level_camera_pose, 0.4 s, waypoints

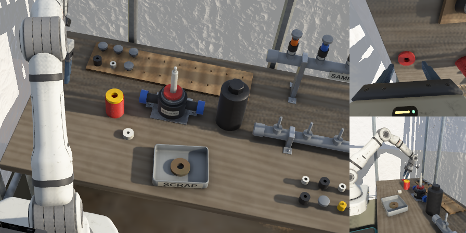R -282 1309 1149, -7 92 -38, 98 -1 -19, 76. Camera 1354, 5 79 61, 100 -6 0
R429827537493592462598499481076

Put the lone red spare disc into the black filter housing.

R429834537
